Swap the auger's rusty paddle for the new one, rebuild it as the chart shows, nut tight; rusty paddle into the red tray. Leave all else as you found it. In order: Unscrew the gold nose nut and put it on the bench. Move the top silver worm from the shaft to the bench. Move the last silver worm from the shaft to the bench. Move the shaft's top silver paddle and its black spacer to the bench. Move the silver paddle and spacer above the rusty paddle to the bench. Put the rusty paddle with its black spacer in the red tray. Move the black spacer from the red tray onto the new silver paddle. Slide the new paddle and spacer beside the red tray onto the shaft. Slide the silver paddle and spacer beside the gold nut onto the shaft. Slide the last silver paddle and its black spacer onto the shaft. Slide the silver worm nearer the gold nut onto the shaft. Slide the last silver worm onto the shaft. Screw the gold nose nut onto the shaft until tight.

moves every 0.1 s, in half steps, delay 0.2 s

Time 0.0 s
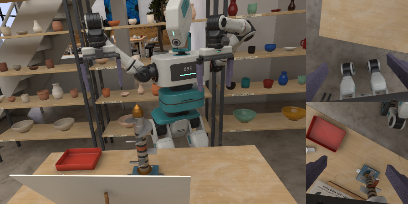C521 R444559460500600500596500529128e426510531 L563571464500600500404500471128e614516518

hold
R500496500 L500496500
R500486500e500486500 L500486500e500486500
R500472500e500470500 L500472500e500470500
R500460500e500460500 L500460500e500460500
R500452500e502458499 L500452500e498458501
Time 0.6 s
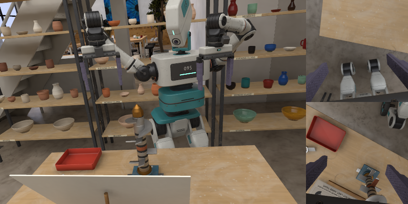C521 R444556460500600500596500529128e426507531 L563567464500600500404500471128e614513519

R500452500e502458499 L500452500e498458501
R500454500e502458499 L500454500e498458501
R500458500e500458500 L500458500e500460500
R500460500e500460500 L500462500e500460500
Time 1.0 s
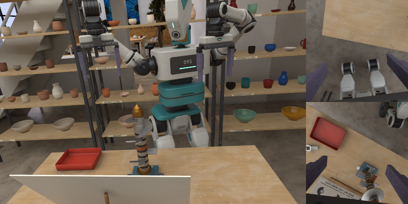C521 R444547460500600500596500529128e427500531 L563558464500600500404500471128e613506519

R500462500e500460500 L500462500e500460500
R500462500e498460501 L500462500e500460500
R500462500e498460501 L500460500e502460499
R500460500e500458500 L500460500e500460500
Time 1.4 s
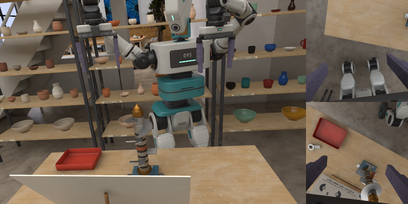C521 R444537460500600500596500529128e427489531 L563548464500600500404500471128e613495519

R500458500e500458500 L500458500e500458500
R500460500e498460501 L500462500e502458499
R500470500e496462502 L500472500e504460500
R500486500e496476502 L500486500e504476498
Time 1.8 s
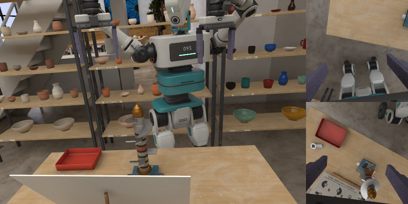C521 R444527460500600500596500529128e427480531 L563539464500600500404500471128e613486519

hold
hold
hold
hold
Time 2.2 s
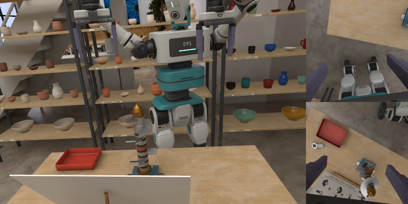C521 R444526460500600500596500528128e426477531 L563537464500600500404500471128e614483518

hold
L510504511
L523508524
L542516540
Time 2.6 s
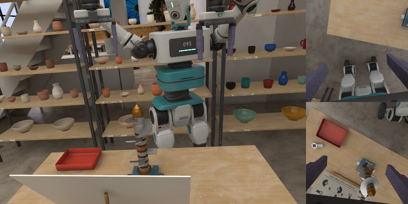C521 R444526460500600500596500529128e426477531 L563537465500600500404500471128e614483518

L556522555
L565528564
L570530570e584506557
L573530571e580508563
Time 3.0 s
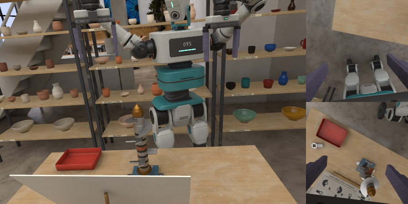C521 R444526460500600500596500529128e426477531 L573541475500600499404500471128e626482524

L573528571e577516562
L574530573e574524564
L574532573e569530569
L573530571e565536573
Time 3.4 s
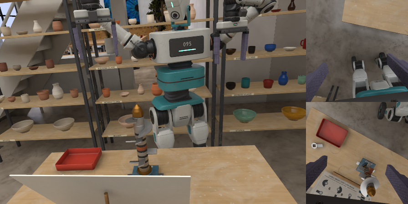C521 R444526460500600500596500529128e426477531 L591549492500600499404499471128e649486541

L571530572e559542576
L569530569e553548577
L566528563e546550576
L555522553
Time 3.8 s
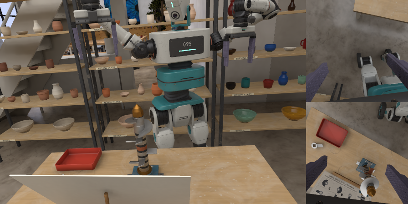C521 R444526460500600500596500529128e426477531 L605555506500600499404499471128e660493554

L539516539
L520508519
L507502505
hold
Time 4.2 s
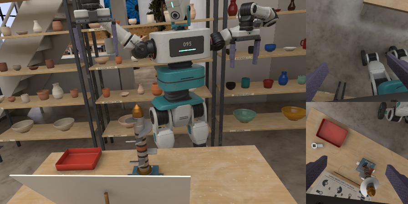C521 R444526460500600500596500529128e426477531 L615560517500600499404499471128e668504570

hold
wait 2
R498498501499502498500
R497498504498504496500
R496498506496508493500
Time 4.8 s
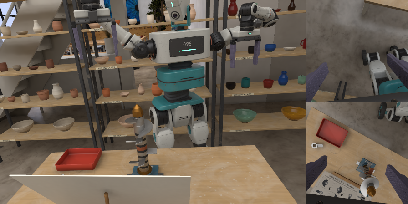C521 R444526460500600500596500529128e426477531 L616560517500600500404500471128e668504569

R495498507496510491500
R493498508497510488500
R493498508496512487500e476526514
R494498510495514485500e472532516
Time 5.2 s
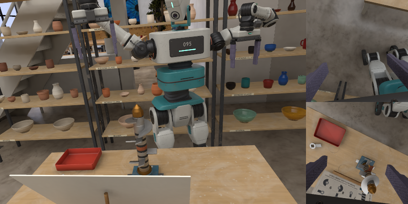C521 R443525461506600497597495523128e423480534 L616560517500600500404500471128e668504569

R495500512496514482500e471534519
R498500510497516479500e471536519
R500500509496516478500e470542517
R504500509495516476500e470548517
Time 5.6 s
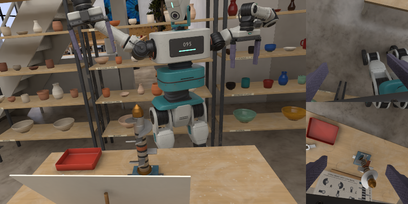C521 R442525463516598493598485514128e418485537 L616560517500600500404500471128e668504569

R508500507497514475500e470550512
R512498505498514474500e471554505
R516498506499512471500e474558502
R521496503499510471500e476560496
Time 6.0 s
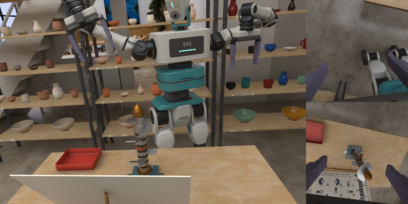C521 R443525465533593486594467503128e411496541 L616560517500600500404500471128e668504569

R528492502499508471500e479560488
R534490501501506470500e482560482
R538486501504502471500e487558473
R544484499505502473500e491556462
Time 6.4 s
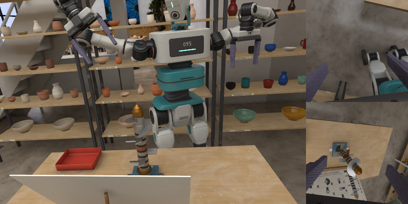C521 R448523466554582481583445495128e405512539 L616560517500600500404500471128e668504569

R554494492514504473500e495554453
R568510485529508477500e502550435
R585528478545514483500e508544420
R598536477553516490500e520532413 L499500498
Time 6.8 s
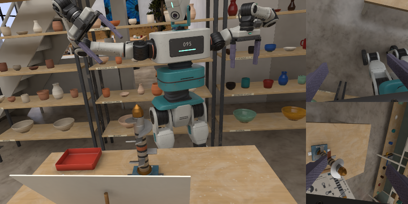C521 R457521465568572484571431490128e404521533 L616560517500600500404500471128e668504569

R603534483553516499500e529522410
R607528492550516507500e533506413 Le501498502
R607522501547518515500e539492421
R607520510544518521500e545480423
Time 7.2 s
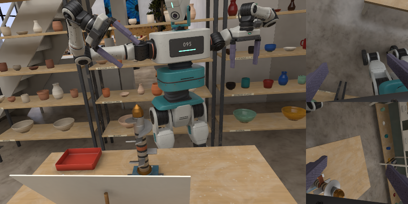C521 R481529461572569504563438453128e410529509 L615560517500600500404500471128e668504569

R598522514539520525500e548468430
R589520519533522531500e547460441
R579520521526524534500e549452449
R570522524519526535500e549448458
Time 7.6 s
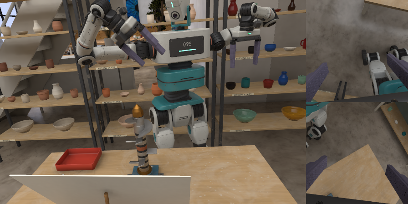C521 R501533462562576517563464431128e417525496 L616560517500600500404500471128e668504569

R558522523515530535500e549446467
R545522520510532535500e548446475
R536522518506532535500e547444482
R527520514501532533500e544442490
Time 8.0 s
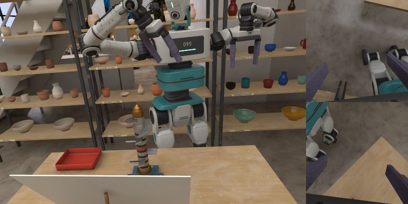C521 R517538467543588520553493416128e429513486 L615560517500600500404500471128e668504569

R519520511497532530500e543444497
R512518507496530529500e538448501
R506516504494530525500e536452505
R502514499493528521500e530458507
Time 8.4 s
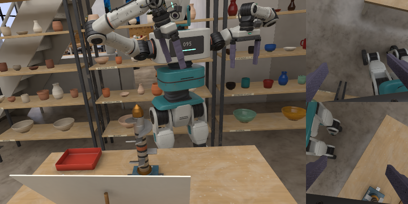C521 R523543471523596514531506405128e439500483 L615560517500600500404500471128e668504569

R499510498491524518500e527464509
R497508499492520515500e522468509
R496506497493518512500e520474508
R496504497494514510500
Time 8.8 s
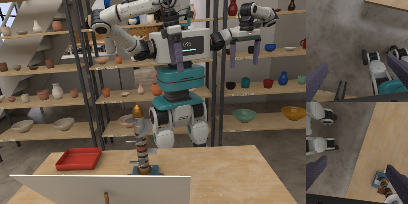C521 R524546471507600504507504400128e447489485 L615560517500600500404500471128e668504569

R497504499496510506500
R497502499497504504500
hold
R500500500500500500500
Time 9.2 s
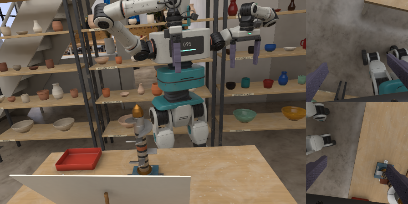C521 R523547471501600500497501400128e449487486 L615560517500600500404500471128e668504569

hold
hold
B501500496
B506500485
B512500470
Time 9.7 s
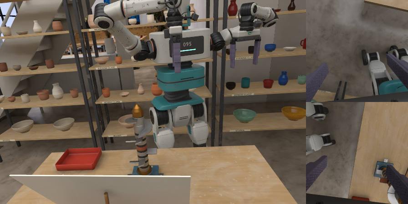C521 R523547471500600500497500400128e450487486 L615560517500600500404500472128e668504569

B517499455
R498502496 B521499443
Re499494505 B524499435
R498500501 L499500498 B526498432
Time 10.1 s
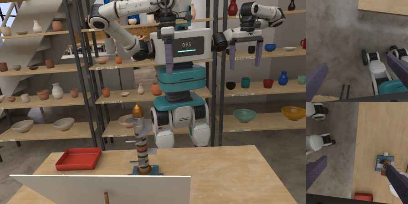C521 R514547467500600500486500401128e444487489 L611560503500600500402500482128e668504554

B526498433
B523499438
B519499447
B515499459
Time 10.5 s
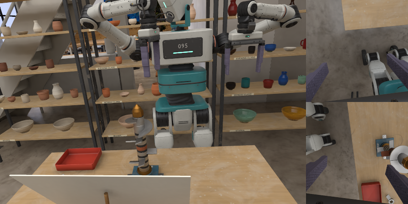C521 R492547462500600500464500407128e429486502 L595560475500600500400500505128e662504507

B510500474
L502500501 B504500489
R503498500
hold
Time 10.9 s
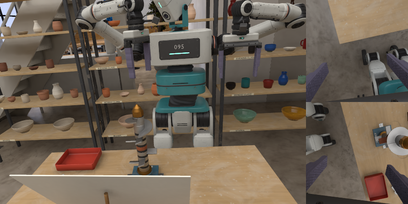C521 R484547461500600500456500410128e424486507 L588560465500600500401500513128e657504492

hold
hold
R497504485
R497506469
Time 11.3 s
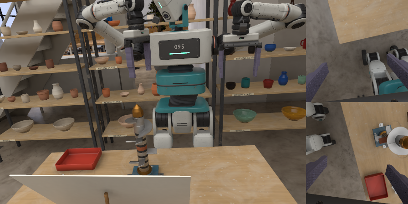C521 R484547461500600500456500410128e424486506 L588560466500600500401500513128e657504492

R494510445
R492516423
R490518409
R488520402e537514453
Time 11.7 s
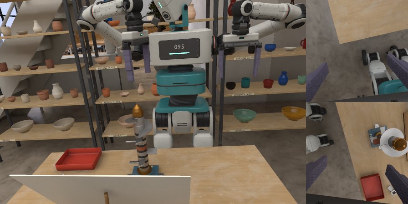C521 R483549450500600500456500410128e428488500 L588560466500600500401500513128e657504492

R487520403e540514452
R487518409e541518454
R492514425
R494510445
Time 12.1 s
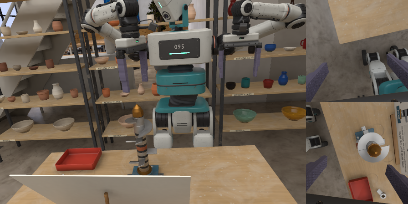C521 R481553432500600501456501410128e434490492 L588560466500600500401500513128e657504492

R496504471
hold
R501500498
hold
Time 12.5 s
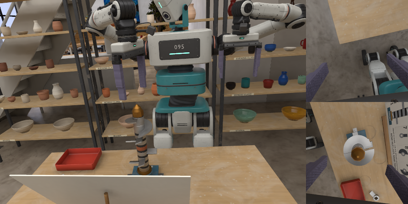C521 R479555422500600501456501410128e440494485 L588560466500600500401500513128e657504492

E502501
E518512
E544528
E566543
E572547
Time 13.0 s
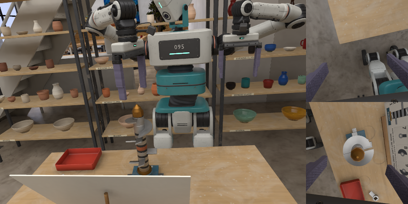C521 R480555422500600500456500410128e440494485 L588560466500600500401500513128e657504492

E554536
hold
hold
hold
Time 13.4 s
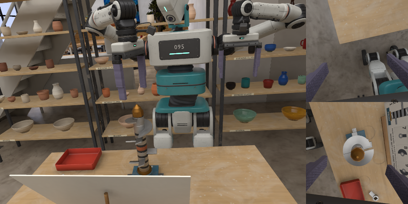C521 R480555422500600500456500410128e440494485 L588560466500600500401500513128e657504492

hold
hold
hold
R502516499500498500460
R505534497500498500460
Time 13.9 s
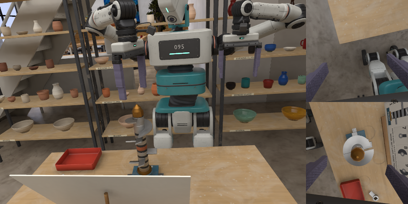C521 R480555422500600500456500410128e440494485 L588560466500600500401500513128e657504492

R506554494500498500460
R506566494500498500460
R504566495500498500470e497520490
R501554497
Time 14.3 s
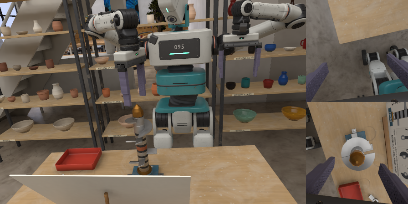C521 R481564421500600500458500409088e440497484 L588560466500600500401500513128e657504492

R500536500
R500524500
R500512500
R500504500
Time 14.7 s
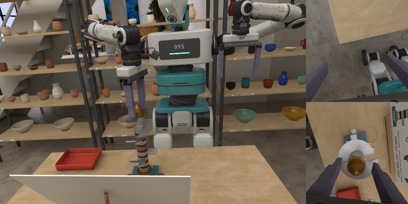C521 R481574421500600500458500409066e439501482 L588560466500600500401500513128e657504492

hold
R500500500500500500464
hold
hold
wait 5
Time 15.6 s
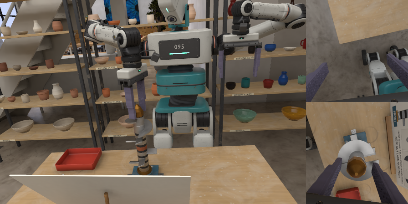C521 R481575421500600500458500409058e439501482 L588560466500600500401500513128e657504492

hold
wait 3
R499498498500482500500
R499498498500462500500
R499498498500440500500
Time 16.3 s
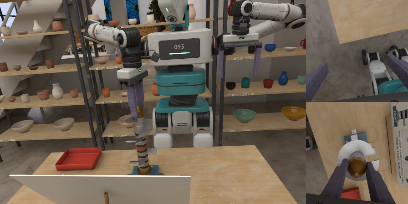C521 R481575421500600500459500409039e438502482 L588560466500600500401500513128e657504492

R499498498500422500500e496508498
R499498498500402500500
R498498497500388500500e496512498
R498498497500382500500
